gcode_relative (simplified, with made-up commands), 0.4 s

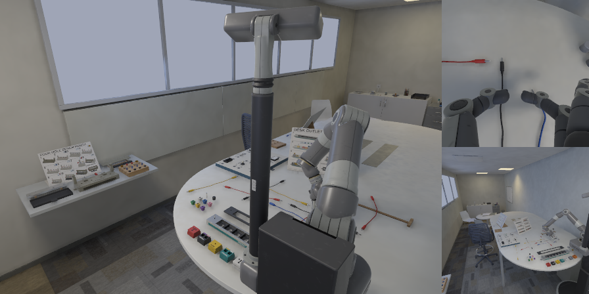R 503 145 57, -10 -61 -79, -99 12 3, 20, tips 0 -23 158, 30 122 159, 0 21 160, -30 123 158. Base. Camera -583 -226 798, 66 67 -35, 70 -71 -2

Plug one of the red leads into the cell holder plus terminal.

G91 G1 X38.5 Y-9.0 Z3.6 A12.2 B-12.7 C-18.1 S20.7
